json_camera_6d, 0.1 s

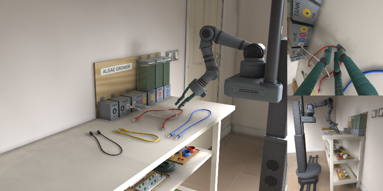R 226 63 1931, -64 68 35, 58 14 80, 21. Base. Camera 1414, -1 -97 -24
{"arm": {"position": [0.226, 0.063, 1.931], "rotation": [-0.498, -0.716, 0.489, 0.582, 0.143, 0.801], "gripper": 0.021}, "base": [0.000, 0.000, 0.000]}

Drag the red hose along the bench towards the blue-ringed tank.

{"arm": {"position": [0.226, 0.072, 1.933], "rotation": [-0.495, -0.716, 0.492, 0.586, 0.143, 0.798], "gripper": 0.000}, "base": [0.000, 0.000, 0.000]}
